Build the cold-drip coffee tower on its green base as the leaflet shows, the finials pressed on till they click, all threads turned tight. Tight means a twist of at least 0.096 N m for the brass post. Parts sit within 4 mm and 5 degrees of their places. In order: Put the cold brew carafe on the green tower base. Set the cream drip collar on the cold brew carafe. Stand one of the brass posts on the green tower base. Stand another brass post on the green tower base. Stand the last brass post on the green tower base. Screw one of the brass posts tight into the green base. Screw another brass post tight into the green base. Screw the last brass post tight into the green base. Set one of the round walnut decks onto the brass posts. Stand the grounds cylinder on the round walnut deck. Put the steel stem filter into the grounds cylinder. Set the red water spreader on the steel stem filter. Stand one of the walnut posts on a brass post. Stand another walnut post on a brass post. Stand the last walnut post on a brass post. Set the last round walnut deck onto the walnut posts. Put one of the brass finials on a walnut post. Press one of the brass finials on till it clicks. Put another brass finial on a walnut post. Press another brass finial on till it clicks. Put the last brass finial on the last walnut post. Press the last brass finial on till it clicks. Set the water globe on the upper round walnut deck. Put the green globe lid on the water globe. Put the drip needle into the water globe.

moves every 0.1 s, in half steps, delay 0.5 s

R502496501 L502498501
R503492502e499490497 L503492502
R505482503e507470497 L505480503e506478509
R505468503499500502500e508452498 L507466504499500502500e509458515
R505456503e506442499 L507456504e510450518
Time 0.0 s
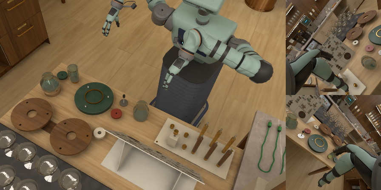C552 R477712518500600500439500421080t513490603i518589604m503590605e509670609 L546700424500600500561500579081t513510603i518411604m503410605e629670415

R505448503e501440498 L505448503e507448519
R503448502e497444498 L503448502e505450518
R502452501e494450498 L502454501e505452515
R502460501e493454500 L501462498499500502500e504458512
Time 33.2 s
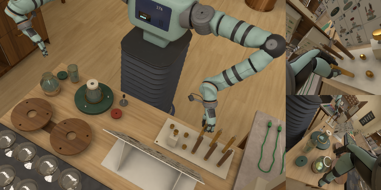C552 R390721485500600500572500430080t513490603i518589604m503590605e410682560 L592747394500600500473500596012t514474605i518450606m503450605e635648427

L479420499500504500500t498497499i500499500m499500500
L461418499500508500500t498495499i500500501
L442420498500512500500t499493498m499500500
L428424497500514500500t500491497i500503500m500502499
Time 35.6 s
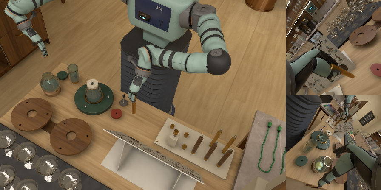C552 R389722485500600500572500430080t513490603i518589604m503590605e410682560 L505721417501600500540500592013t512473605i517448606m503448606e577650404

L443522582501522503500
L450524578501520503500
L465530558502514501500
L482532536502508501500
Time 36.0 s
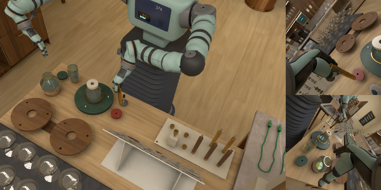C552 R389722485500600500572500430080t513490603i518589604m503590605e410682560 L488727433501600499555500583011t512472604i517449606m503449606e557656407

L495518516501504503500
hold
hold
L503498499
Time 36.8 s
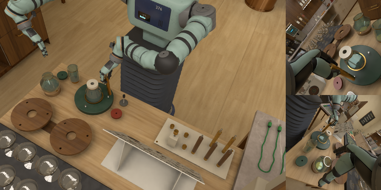C552 R389721485500600500572500430080t513490603i518589604m503590605e410682560 L474737454500600500570500572011t513473604i517450606m503449605e537667417

hold
L502496501
hold
hold
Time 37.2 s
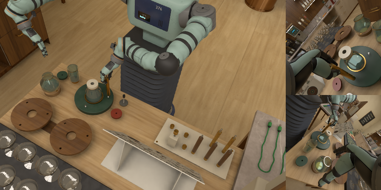C552 R389722485500600500572500430080t513490603i518589604m503590605e410682560 L474738454495600499569505572011t513473604i517450606m503449605e537669417

L502498501
L502500501
L503502499
L503504499
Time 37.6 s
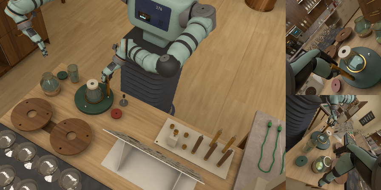C552 R389721485500600500572500430080t513490603i518589604m503590605e410682560 L474739454491600498569508572011t513473604i517450606m503449605e538671417

L502504501
L503504502
hold
hold
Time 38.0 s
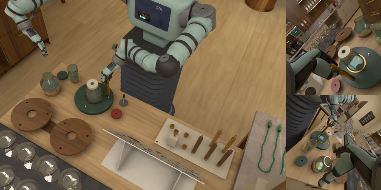C552 R389722485500600500572500430080t513490603i518589604m503590605e410682560 L474740454491600498569508572011t513473604i517450606m503449605e538672417

hold
L502500501
L502504501
hold
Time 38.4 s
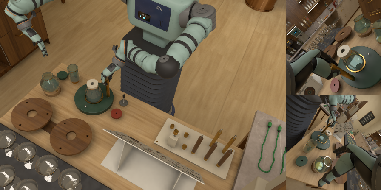C552 R389722485500600500572500430080t513490603i518589604m503590605e410682560 L474742454491600498569508572011t513473604i517450606m503449605e538673417

hold
Lt498507500i500495500m500494500
Lt498511500i499495500m500495499
Lt498511500m500495499
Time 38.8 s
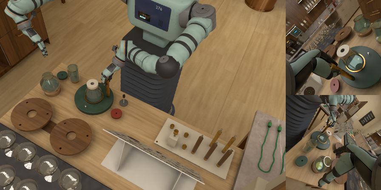C552 R389722485500600500572500430080t513490603i518589604m503590605e410682560 L474742454491600498569508572011t513473604i517450606m503449605e538673417

Lt498511500i499495500m500494500
Lt499503500i501495500m500493501
Lt500499500i501495500m500495501
Lt500496500i501496500
Lm501500500
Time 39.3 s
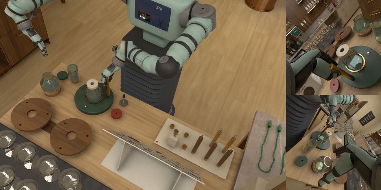C552 R389722485500600500572500430080t513490603i518589604m503590605e410682560 L474742454491600498569508572018t512477604i517447606m503446605e538674417

Li501499500
hold
hold
L503466499t503503500i500497499m500497500e497472498
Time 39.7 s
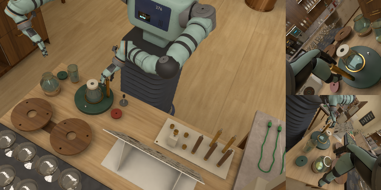C552 R389722485500600500572500430080t513490603i518589604m503590605e410682560 L474742454491600498569508572032t510485604i517442606m503439605e538673417

L503432499
L506418499i500497500
L511418490500498500500
L524440470500492500500
L538466448499488497500
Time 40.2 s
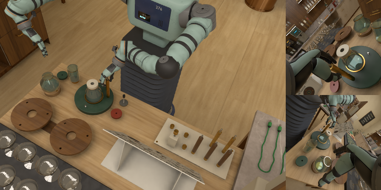C552 R389722485500600500572500430080t513490603i518589604m503590605e410682560 L474742454491600498569507572030t510482604i518439606m504439605e538674417

L553486432499484497500
L565496420501482498500
L571498419501480498500
L574498421499478497500e581486478
